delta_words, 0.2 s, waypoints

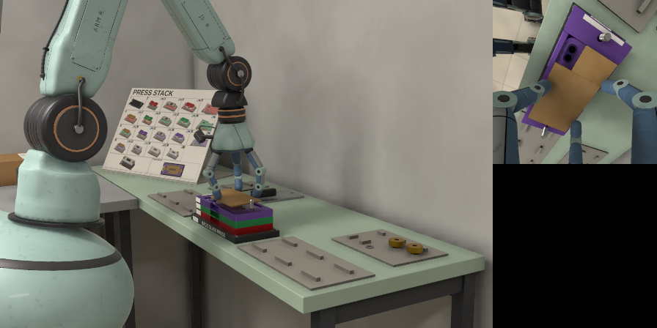R -26 290 1325, 4 100 2, 88 -5 46, 77, tips 0 -44 147, 41 26 147, -40 25 147. Base. Camera 374, 0 17 98, 100 2 0

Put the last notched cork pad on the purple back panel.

R right 1 down 4 close 15t500512498i496493499m503494499 B500500500
